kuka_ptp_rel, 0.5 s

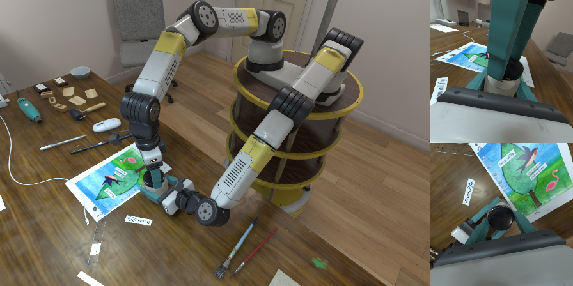R joints 3 72 31 49 -42 69 -133, 781 -47 817, 0 0 -100, -35 -94 0, 67. L joints 8 89 4 43 66 70 51, 783 -60 764, 10 -95 -31, -99 -11 0, 66. Camera 1031 413 1448, -55 -47 -69, -68 73 5

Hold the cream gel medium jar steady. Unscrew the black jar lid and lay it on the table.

R: PTP_REL {A1 1.39, A2 0.97, A3 4.44, A4 -0.46, A5 -4.00, A6 1.82, A7 -32.97}
R: GRIP(57.2)
L: PTP_REL {A1 0.01, A2 -0.03, A3 0.01, A4 0.06, A5 0.00, A6 -0.01, A7 -0.03}
L: GRIP(56.4)
